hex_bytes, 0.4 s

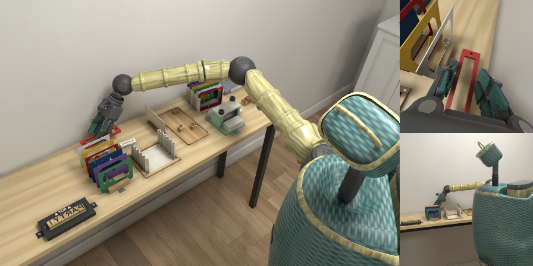R -358 1102 1169, -45 80 -39, -67 0 75, 47. Base. Camera 1179, 4 68 73, 100 -6 0

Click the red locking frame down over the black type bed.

AD77B74C1800800800B1D800800800
